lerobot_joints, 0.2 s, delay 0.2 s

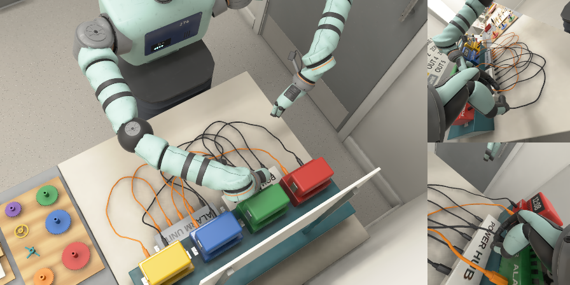R joints 94 28 -67 48 140 -84 -25, 603 6 117, -9 1 -100, 8 100 0, 0, tips 15 33 90, 16 44 92, 5 38 53. L joints 100 84 -86 116 135 -55 -14, 456 180 157, 0 -1 -100, -31 95 -1, 7, tips 15 -26 90, 15 -54 92, 5 -36 62. Torso joints 218. Base. Camera 850 -384 1290, -32 27 -91, 50 86 8
{"right_j1.pos": 94.1, "right_j2.pos": 27.7, "right_j3.pos": -66.9, "right_j4.pos": 48.2, "right_j5.pos": 139.9, "right_j6.pos": -84.1, "right_j7.pos": -24.9, "right_grip.pos": 0, "right_thumb_x.pos": 14.9, "right_thumb_y.pos": 32.6, "right_thumb_z.pos": 90.4, "right_index_x.pos": 15.8, "right_index_y.pos": 44.3, "right_index_z.pos": 92.3, "right_middle_x.pos": 5.3, "right_middle_y.pos": 37.9, "right_middle_z.pos": 53.0, "left_j1.pos": 100.1, "left_j2.pos": 84.1, "left_j3.pos": -86.2, "left_j4.pos": 115.7, "left_j5.pos": 135.0, "left_j6.pos": -54.6, "left_j7.pos": -14.1, "left_grip.pos": 9, "left_thumb_x.pos": 14.9, "left_thumb_y.pos": -25.5, "left_thumb_z.pos": 90.1, "left_index_x.pos": 14.6, "left_index_y.pos": -53.6, "left_index_z.pos": 91.6, "left_middle_x.pos": 5.1, "left_middle_y.pos": -36.4, "left_middle_z.pos": 62.3, "t1.pos": 218.5, "forward.pos": 0.0, "left.pos": 0.0, "turn_left.pos": 0.0}

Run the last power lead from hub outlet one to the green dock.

{"right_j1.pos": 94.3, "right_j2.pos": 27.8, "right_j3.pos": -66.7, "right_j4.pos": 48.1, "right_j5.pos": 136.1, "right_j6.pos": -80.8, "right_j7.pos": -27.7, "right_grip.pos": 0, "right_thumb_x.pos": 18.3, "right_thumb_y.pos": 53.7, "right_thumb_z.pos": 75.4, "right_index_x.pos": 20.8, "right_index_y.pos": 24.3, "right_index_z.pos": 75.1, "right_middle_x.pos": 5.3, "right_middle_y.pos": 37.9, "right_middle_z.pos": 52.9, "left_j1.pos": 99.9, "left_j2.pos": 83.7, "left_j3.pos": -86.2, "left_j4.pos": 115.1, "left_j5.pos": 135.2, "left_j6.pos": -54.7, "left_j7.pos": -14.4, "left_grip.pos": 9, "left_thumb_x.pos": 14.3, "left_thumb_y.pos": -24.8, "left_thumb_z.pos": 90.4, "left_index_x.pos": 14.5, "left_index_y.pos": -53.5, "left_index_z.pos": 91.7, "left_middle_x.pos": 5.1, "left_middle_y.pos": -36.6, "left_middle_z.pos": 61.9, "t1.pos": 218.5, "forward.pos": 0.0, "left.pos": 0.0, "turn_left.pos": 0.0}
